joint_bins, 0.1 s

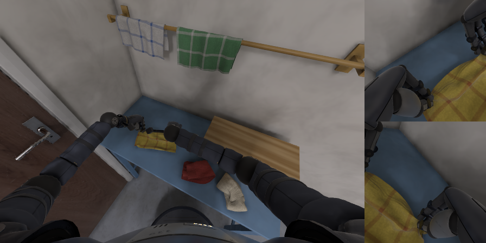R joints 37 3 -67 76 1 -71 72, 547 65 51, 3 8 -100, 100 -6 2, 0, tips 15 39 125, 21 51 126, 4 49 126, -12 47 122, -28 49 110. L joints 27 36 -35 79 60 -49 -11, 580 228 59, -4 -16 -99, -89 46 -4, 0, tips 15 -39 125, 22 -47 125, 4 -49 126, -13 -47 122, -28 -49 109. Torso joints 776. Base. Head 0 52. Camera 125 0 720, 61 0 -79, 0 -100 0

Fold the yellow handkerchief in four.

126 130 129 134 127 128 130 0 128 128 128 128 128 128 128 128 128 128 128 128 128 128 128 127 129 129 132 126 128 132 0 128 128 128 128 128 128 128 128 128 128 128 128 128 128 128 128 128 128 128 128 128
